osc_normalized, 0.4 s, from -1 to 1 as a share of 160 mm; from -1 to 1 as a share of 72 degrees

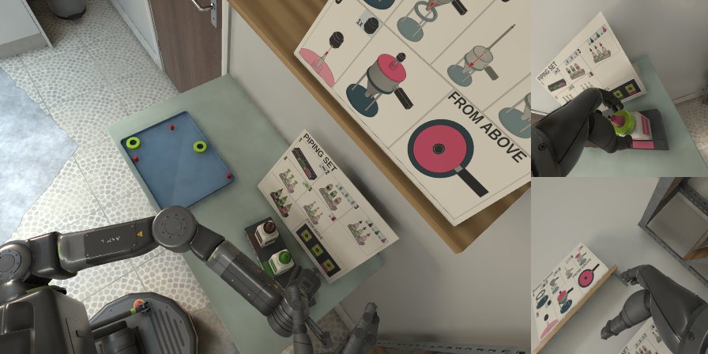R 531 -123 553, 63 77 11, 73 -63 26, 96, tips 15 -12 123, 21 106 124, 4 106 125, -13 107 122, -28 104 102. L 603 -89 152, 0 0 -100, -93 -38 0, 53, tips 15 -13 124, 24 -81 125, 7 -81 125, -10 -41 66, -21 -39 59. Base. Camera 359 -83 1067, 30 34 -89, 88 -45 13

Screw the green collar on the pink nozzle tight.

[0.000, -0.002, 0.000, 0.000, 0.000, 0.000, -1.00, 0.000, 0.000, 0.000, 0.000, 0.000, 0.000, 0.000, 0.000, 0.000, 0.000, 0.000, 0.000, 0.000, 0.000, 0.000, 0.000, -0.002, 0.000, 0.000, 0.000, 0.000, 0.12, 0.000, -0.040, 0.000, 0.000, 0.039, 0.000, 0.000, 0.039, 0.000, 0.000, 0.000, 0.000, 0.000, 0.000, 0.000, 0.000, 0.000, 0.000]
